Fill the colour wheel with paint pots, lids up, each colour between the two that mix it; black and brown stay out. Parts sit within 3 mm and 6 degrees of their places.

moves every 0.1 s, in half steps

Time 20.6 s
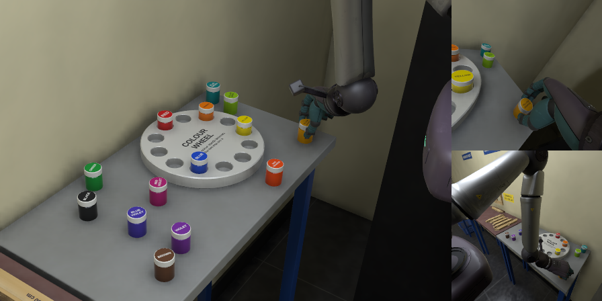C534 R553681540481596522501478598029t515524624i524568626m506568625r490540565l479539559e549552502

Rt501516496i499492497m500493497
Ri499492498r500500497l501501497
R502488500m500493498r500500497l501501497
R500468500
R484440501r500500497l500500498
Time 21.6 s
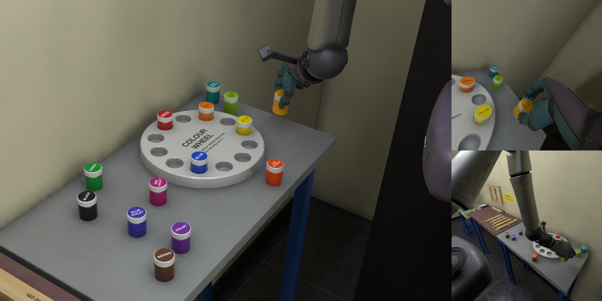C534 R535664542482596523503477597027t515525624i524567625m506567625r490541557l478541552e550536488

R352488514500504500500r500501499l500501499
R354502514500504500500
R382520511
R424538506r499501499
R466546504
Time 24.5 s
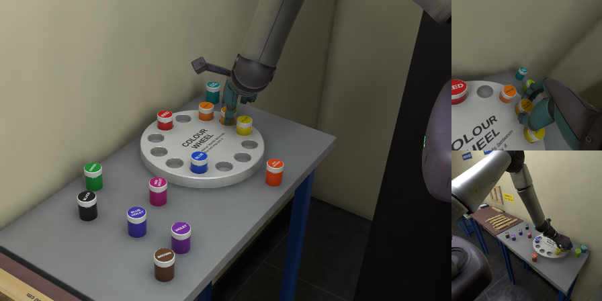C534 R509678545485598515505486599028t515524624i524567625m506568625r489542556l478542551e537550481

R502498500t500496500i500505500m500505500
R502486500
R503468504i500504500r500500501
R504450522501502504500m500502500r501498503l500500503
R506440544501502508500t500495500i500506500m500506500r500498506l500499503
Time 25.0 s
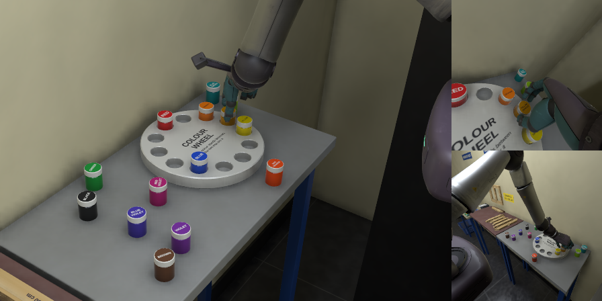C534 R509674545485598515505486599038t515520624i524573625m506573625r490542557l478542552e538547481

R510456576502504512500t500494500i500507500m500507500r500499504l501498506
R511476596503502516500r500500503l501499503
R511498594503502516500r500500502l500500503
R510510577502502514500r500500502l500500502
R507516550502502510500r500500502
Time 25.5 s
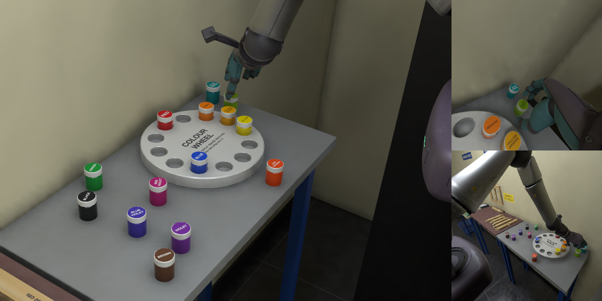C534 R510669562477596517508485598050t515514624i524579625m506580625r490540563l478540557e543547490

R505516528r500500502
Rr500500502l500500501
R502504502500500502500r500500502
R502500500
Rl501499501
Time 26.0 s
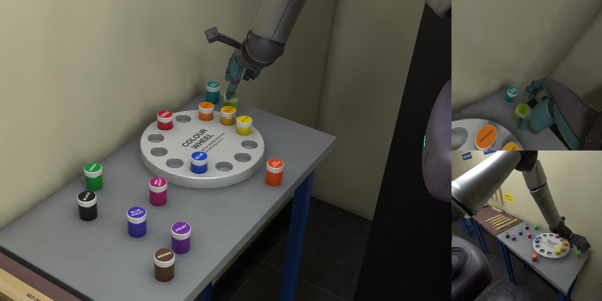C534 R510672565474595517509485598050t515514624i524579625m506580625r490540566l478540559e544549494

hold
hold
R505516505
R508532511
R508546513
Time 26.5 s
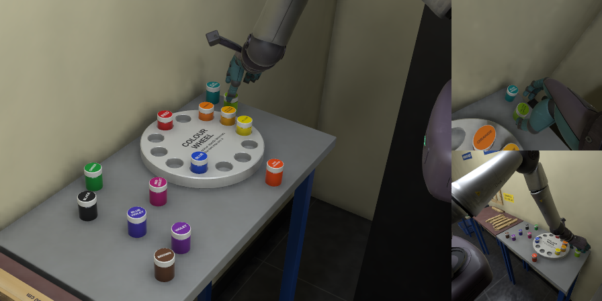C534 R511675567474595517509485598050t515514624i524579625m506580625r490540566l479539560e544551495

R505548507502500500500t500506500i500494500m500494500
R503536504t500512500i500488500m500488500
R504524499t500512500i500488500m500488500
Rt500504500i499499500m500496500
Rt500503499i499499499m500499499r500500499l500500499
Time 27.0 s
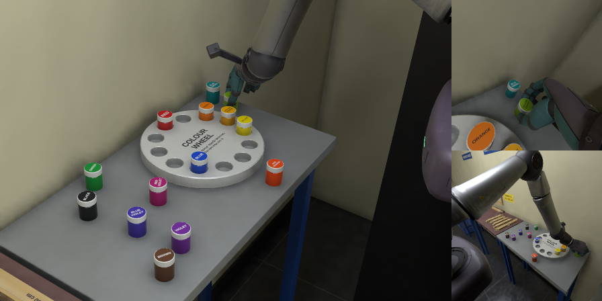C534 R511681567474595518509484598031t515524624i524570625m506570625r490540566l479539560e543557498

Rt501509498i499496499m500497499r500500497l500500497
Rt501514497i499492499m500493498l501500497
Rr500500497
Rt501514497i499492499m500492498r500500497l501501497
R500490498i499492498
R500472498r500500497l500500498
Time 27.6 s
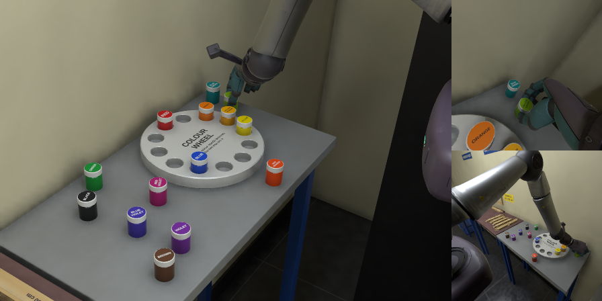C534 R511681567474595518509484598028t515525624i523568626m506568625r490540561l479540555e543557498

R502444489500504500500t501515496r500500497l500500498
R507414472500512500500
R514404443500518500500
R519412411500524500500r500501498l500501498
R524434388500526500500
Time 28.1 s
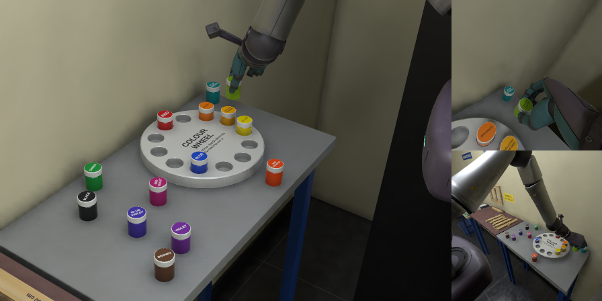C534 R513666560475595520517484597028t515525624i523568625m506568625r490540558l479540553e543544488

R526456373500526500500
R529474367500526500500t500515496r499501499l500501499
R530488364498526498500
R529504369498526498500
R527526379500524498500t501515496r500502499
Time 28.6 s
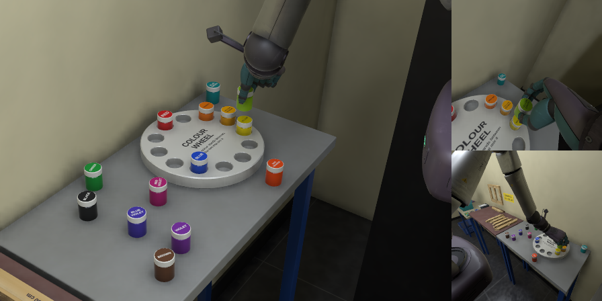C534 R518660535479595524535484592027t515525624i523568625m506568625r490542556l478542551e543534472

R521544405500518498500
R514554443500512500500
R508550474
R505542493
R504530499
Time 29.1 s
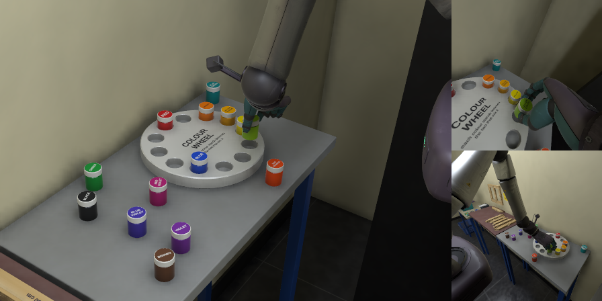C534 R521669522482595526543484589027t515525624i523568625m506568625r490543556l478542551e537541468

R502518502
R502510502
R502506500
hold
hold
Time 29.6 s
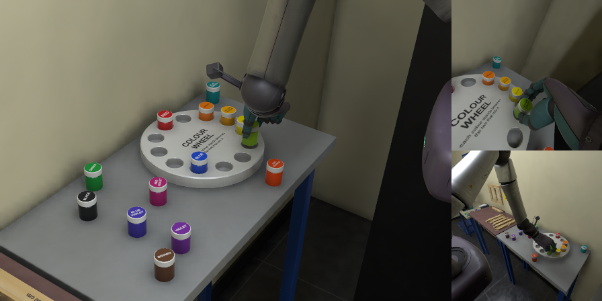C534 R521672522482595526543484589027t515525624i523568625m506568625r490543556l478542551e536543469

hold
hold
hold
hold
R505500503
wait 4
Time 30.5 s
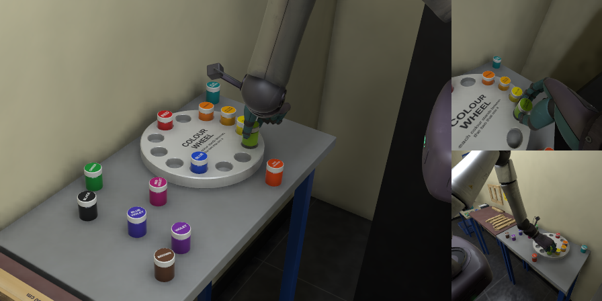C534 R521673523482595526543484589027t515525624i523568625m506568625r490543556l478542551e536544469

R502500502498502500500
R503502504496504499500
R503506504
R502512502
R502518500
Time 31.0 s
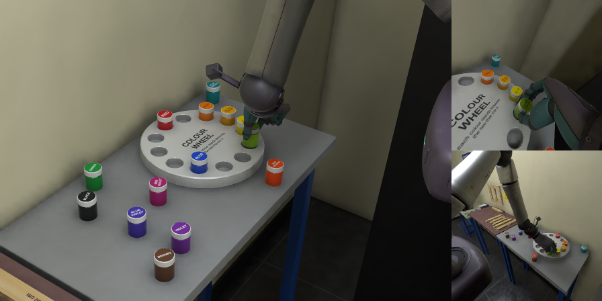C534 R521674523483595524544485589027t515525624i523568625m506568625r490543556l478542551e536544470

R502520500
R504520501
R502516502
hold
hold
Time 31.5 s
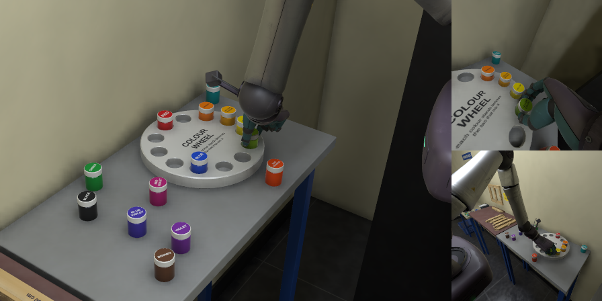C534 R521677523483595524544486589028t515525624i523568625m506568625r490543556l478542551e534547470

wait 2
R502502502t501508498i500496499m500497499
R502504502t500501500i500499500m500499500
Rt500498500i500502500m500502500
R504498499t500496500i500505500m500504500
R504482497500498500500m500505500
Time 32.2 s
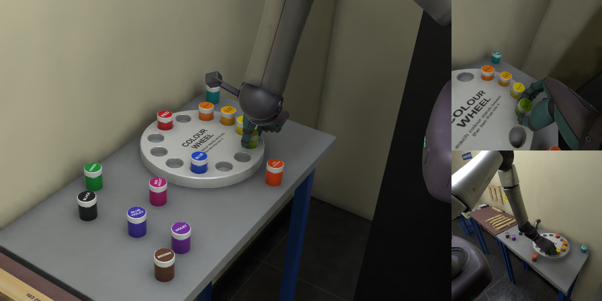C534 R521678523483595524544486589033t515522624i523570625m506570625r490543556l478542551e534548470

R506462491500494500500
R518454462502480500500r500499502l500499501
R532458431502466500500t500495500i500506500m500506500r500498506l501498505
R544474405504456497500t500494500i500507500m500506500r500498504l500499504
R547488398502452498500r500497504l501499506
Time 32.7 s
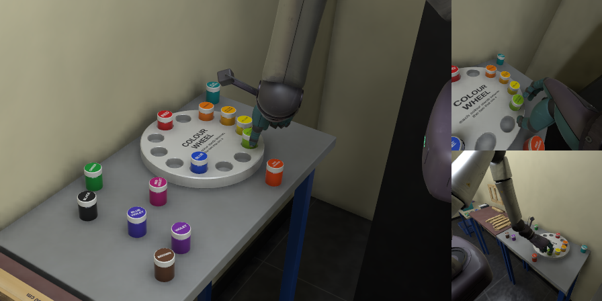C534 R525671514480595522530484594045t515517624i524577625m506577625r490541560l478540554e537540463

R544498405502456498500i500502500r500498504
R536502420500464500500l501499504
R528504442500476500500l500500502
R519506460500484500500r500500502
Rr500501501
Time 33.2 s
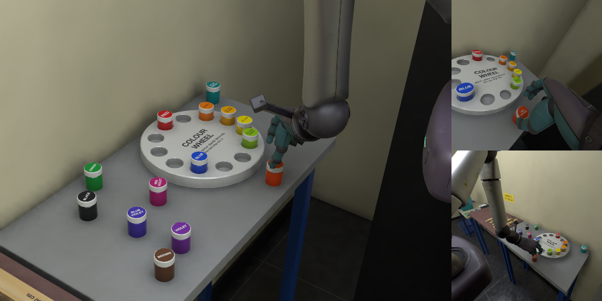C534 R532671498476595518507483598050t515515624i524579625m506579625r490539565l478539559e535541455

R506502491r500501501
Rr500501501
hold
hold
R505506507
R508514513
